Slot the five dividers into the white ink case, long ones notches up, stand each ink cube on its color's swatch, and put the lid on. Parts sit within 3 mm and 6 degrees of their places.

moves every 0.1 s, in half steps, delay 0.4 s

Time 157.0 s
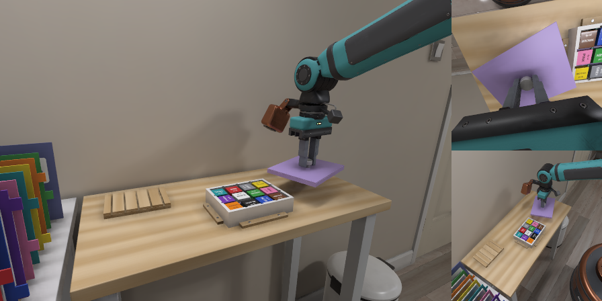C516 R550554412500600500412500452024

R384506426499530503500
R394514431499524503500
R414524444498516501500
R438530460498510501500
R468530478
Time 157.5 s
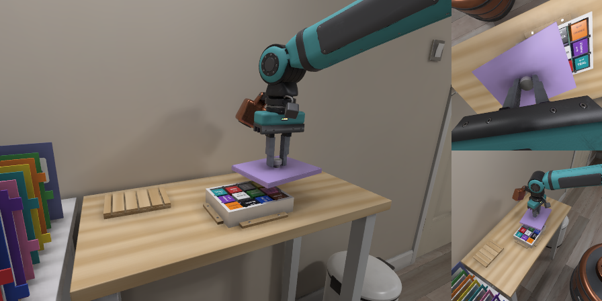C516 R526551397500600500404500474024

R487528489
R498522497
R502514499
R502508499
hold
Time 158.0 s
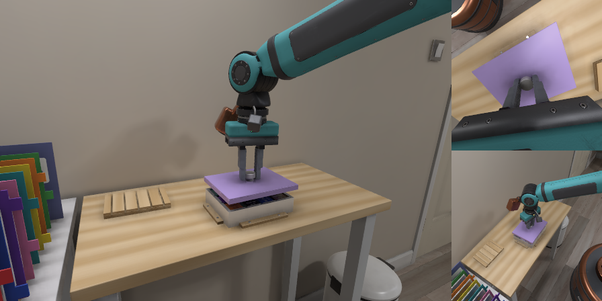C516 R513557389500600499402500481024

hold
hold
hold
hold
hold
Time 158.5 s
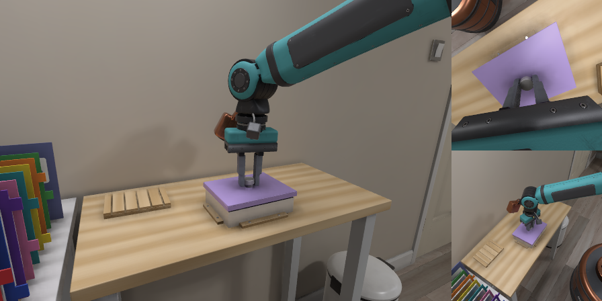C516 R513560389500600499402500481024

R503496501
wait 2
R503498501
R503500501
R503504501
R502508499
R502510499
R502510499
R502510499
R502510499
R502510499
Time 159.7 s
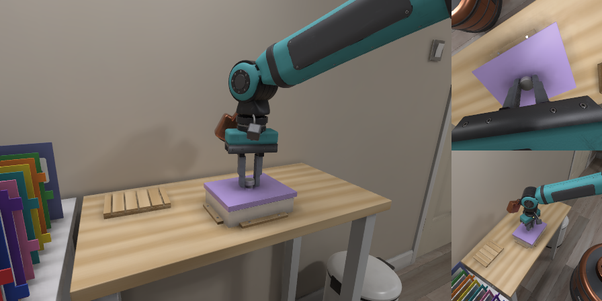C516 R513561389500600499402500481024

R502510499
R502508499
R502498499
hold
hold
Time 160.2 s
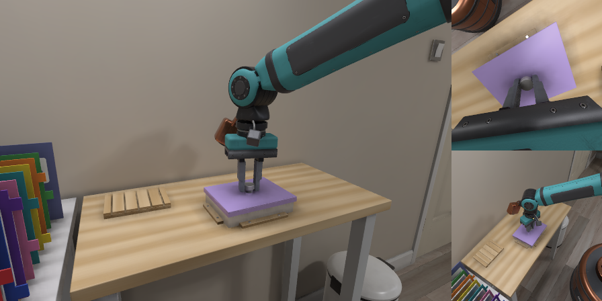C516 R513563389500600499402500481024

hold
hold
hold
R502498499500500500521
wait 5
R502476499500500500525
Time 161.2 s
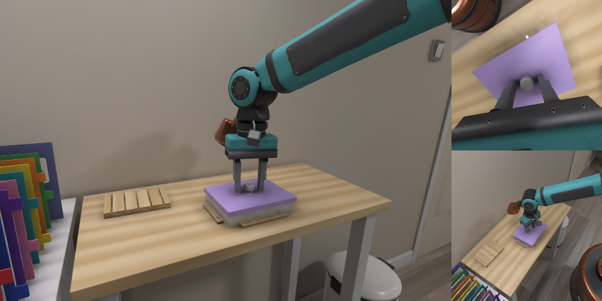C516 R513563389500600499402500481045

R502452499
R507418493
R515398486
R529388475
R540392466
R543414462
R536438466
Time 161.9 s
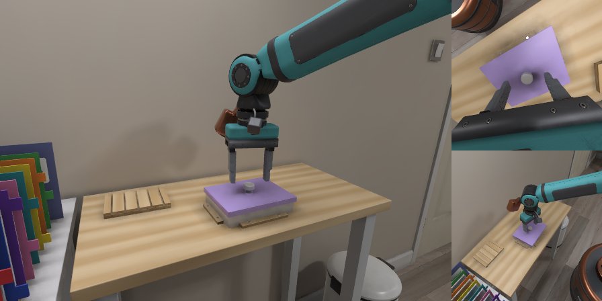C516 R514553388500600499402500481070

R522468479500500500500
R513484490
hold
hold
hold
